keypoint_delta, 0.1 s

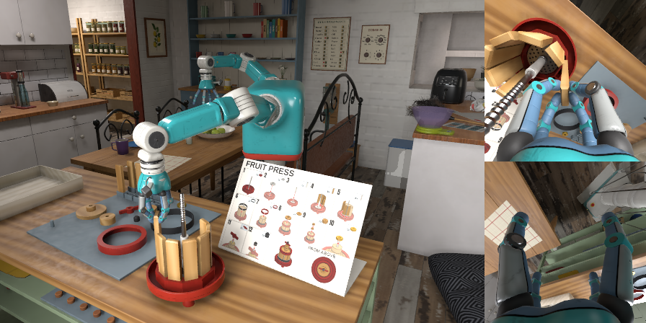R -189 314 1955, 0 100 0, -17 0 -99, 126, tips 0 -73 123, 72 0 123, 0 72 123, -72 0 123. L -224 432 852, 0 100 -1, -68 -1 -74, 14, tips 0 13 123, 15 0 123, 0 -14 123, -14 0 123. Base. Camera 632, 0 31 95, 100 0 0

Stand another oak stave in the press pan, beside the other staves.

L501501499508500511490500491t501484491i477502486m503521488r519503489
